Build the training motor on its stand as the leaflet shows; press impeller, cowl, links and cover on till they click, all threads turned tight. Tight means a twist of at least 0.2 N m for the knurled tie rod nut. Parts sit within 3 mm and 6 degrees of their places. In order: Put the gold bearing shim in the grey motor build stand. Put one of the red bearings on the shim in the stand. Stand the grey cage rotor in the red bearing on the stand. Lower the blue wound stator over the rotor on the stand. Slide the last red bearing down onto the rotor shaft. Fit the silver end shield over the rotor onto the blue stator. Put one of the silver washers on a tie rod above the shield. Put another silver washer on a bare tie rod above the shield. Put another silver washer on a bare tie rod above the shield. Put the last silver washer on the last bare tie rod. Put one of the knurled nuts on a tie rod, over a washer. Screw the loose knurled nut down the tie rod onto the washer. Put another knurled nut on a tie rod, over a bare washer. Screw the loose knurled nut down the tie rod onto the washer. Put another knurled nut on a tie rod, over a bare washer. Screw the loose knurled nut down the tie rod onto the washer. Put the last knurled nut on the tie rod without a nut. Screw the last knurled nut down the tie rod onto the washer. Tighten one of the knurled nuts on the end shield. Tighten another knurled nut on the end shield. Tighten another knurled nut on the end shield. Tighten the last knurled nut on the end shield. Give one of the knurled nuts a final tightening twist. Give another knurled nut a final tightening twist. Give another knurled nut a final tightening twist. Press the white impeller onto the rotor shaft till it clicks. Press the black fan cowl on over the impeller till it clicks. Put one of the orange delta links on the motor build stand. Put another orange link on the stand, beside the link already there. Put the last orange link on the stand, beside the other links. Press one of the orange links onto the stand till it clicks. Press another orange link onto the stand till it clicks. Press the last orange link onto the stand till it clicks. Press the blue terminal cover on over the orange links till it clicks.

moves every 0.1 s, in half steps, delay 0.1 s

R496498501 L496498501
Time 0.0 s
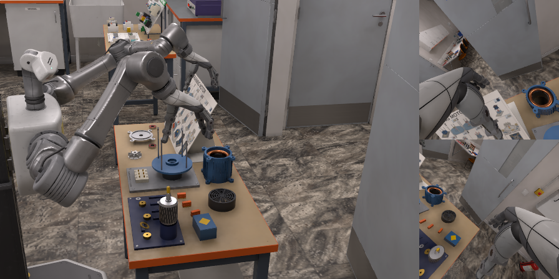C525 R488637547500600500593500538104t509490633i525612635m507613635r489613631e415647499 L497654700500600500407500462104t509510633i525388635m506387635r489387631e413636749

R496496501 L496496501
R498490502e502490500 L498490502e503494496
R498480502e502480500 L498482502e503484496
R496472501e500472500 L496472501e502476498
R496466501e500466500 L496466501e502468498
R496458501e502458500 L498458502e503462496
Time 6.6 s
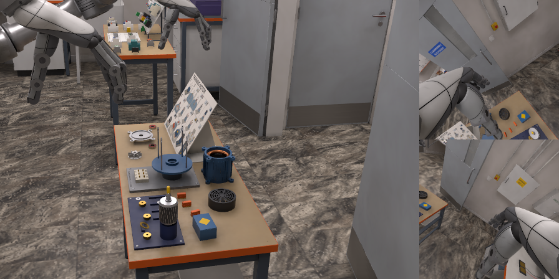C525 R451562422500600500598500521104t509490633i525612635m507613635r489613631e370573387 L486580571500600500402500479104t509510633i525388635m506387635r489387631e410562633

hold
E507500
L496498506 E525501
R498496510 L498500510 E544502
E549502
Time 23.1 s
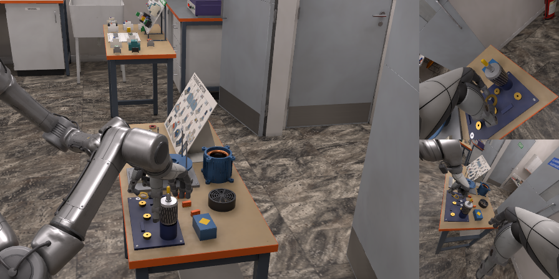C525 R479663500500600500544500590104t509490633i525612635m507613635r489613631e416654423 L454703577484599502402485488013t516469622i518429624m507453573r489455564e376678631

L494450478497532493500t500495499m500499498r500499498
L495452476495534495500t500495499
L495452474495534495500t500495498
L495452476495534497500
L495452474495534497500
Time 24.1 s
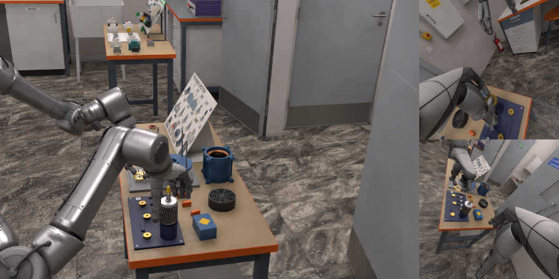C525 R479663500500600500544500590104t509490633i525612635m507613635r489613631e416654423 L454679564495600501412495547013t516469622i518428624m507452570r489454562e386666639

Lt500495499m500500499
hold
hold
B501502500
B503508500
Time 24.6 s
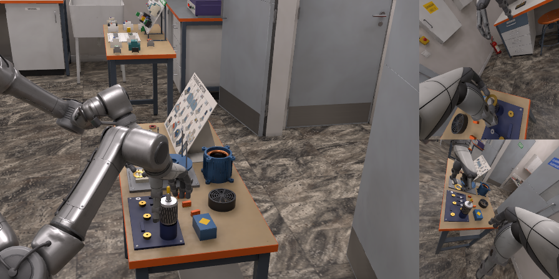C525 R479663500500600500544500590104t509490633i525612635m507613635r489613631e416654423 L454677563495600500414496551013t516469622i518429624m507452569r489454562e386665639

B507517500
B511525500
B514533500
B517541500
B520548500
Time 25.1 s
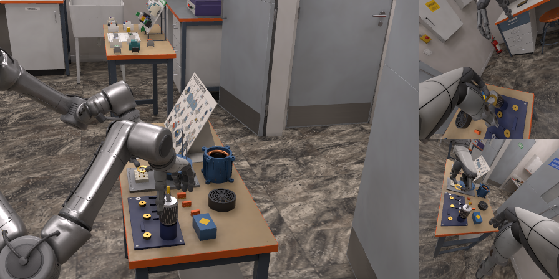C525 R481663511500600500544500590104t509490633i525612635m507613635r489613631e419654434 L456677574495600500414496550013t516469622i518429624m507452569r489454562e388665650

B522553500
B524558500
B525561500
B526563500
B526564500
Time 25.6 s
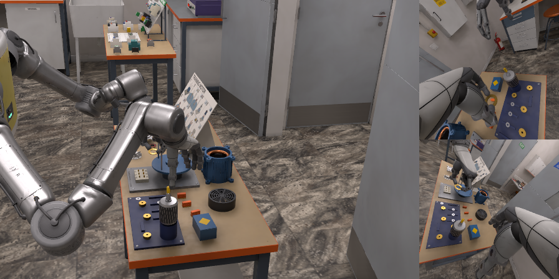C525 R487663542500600500544500590104t509490633i525612635m507613635r489613631e424654465 L461677605495600500414496551013t516469622i518429624m507452569r489454562e394665681

B526564500
B526562500
B525559500
B523556500
B521551500
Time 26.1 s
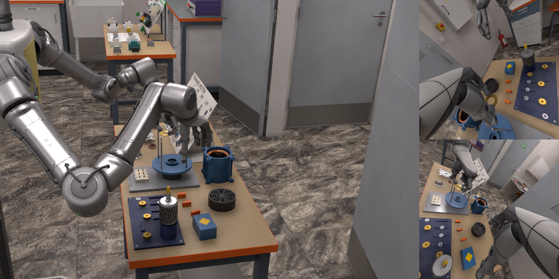C525 R493663579500600500544500590104t509490633i525612635m507613635r489613631e430654501 L468677641495600500414496551013t516469622i518429624m507452569r489454562e401665717

B519545500
B516537500
Lt500495499 B512529500
B508521500
B505513500
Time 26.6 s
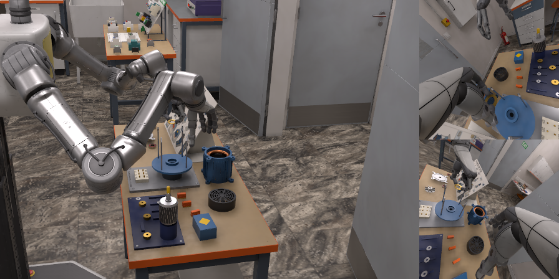C525 R497663603500600499544501590104t509490633i525612635m507613635r489613631e434654525 L472678666495600500414496551013t516469622i518429624m507452569r489454562e405665741

hold
hold
hold
hold
Lt500495499
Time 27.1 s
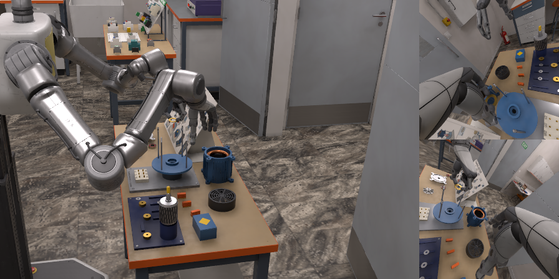C525 R498663605500600500544500590104t509490633i525612635m507613635r489613631e435654528 L472677668495600500414496551013t516469622i518429624m507452569r489454562e405665745

Lt500495499
Lt500495499
Lt500495499
Lt500495499
Lt500495499
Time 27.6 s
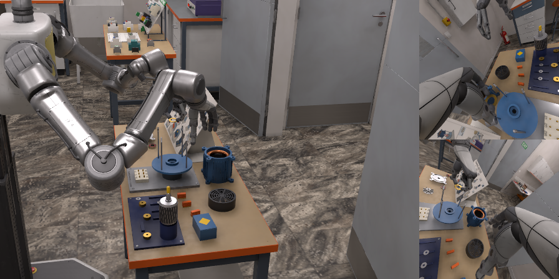C525 R498663606500600500544500590104t509490633i525612635m507613635r489613631e435654528 L473677669495600500414496551013t516469623i518429624m507452569r489454562e405665745

Lt500495499
Lt500495499
Lt500495499
Lt500495499
Lt500495498
Lt500495498
Lt500496498
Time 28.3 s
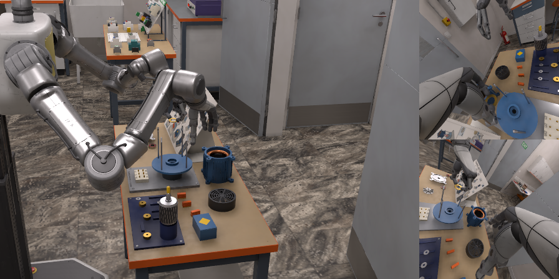C525 R498663606500600500544500590104t509490633i525612635m507613635r489613631e435654528 L473677669495600500414496551013t516469623i518429624m507452569r489454562e405665745

L498504502500502500500t500496499
L496524499498510500500t500495499
L495548497497520497500t500495499
L495570495495528497500t500495499
L495584493493534496500t500495499
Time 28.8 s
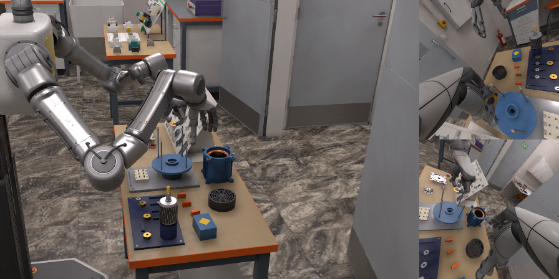C525 R498663606500600500544500590104t509490633i525612635m507613635r489613631e435654528 L472683668496600500418497557013t516469622i518429624m507452569r489454562e403667746

L493590492493536496500t500495499
L493590494493532496500t500495499
L495586495494524499500t500495499
L497580497496516499500t500495498
L498564500496508499500t500495498
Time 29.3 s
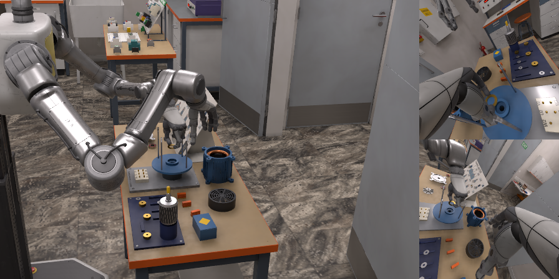C525 R498663606500600500544500590104t509490633i525612635m507613635r489613631e435654528 L472707666497600495438502578013t516469623i518429624m507452569r489454562e395671747

L496546499t500495499
L496522501t500495499
L498504502500500498500t500495499
Lt500495499
Lt500495499
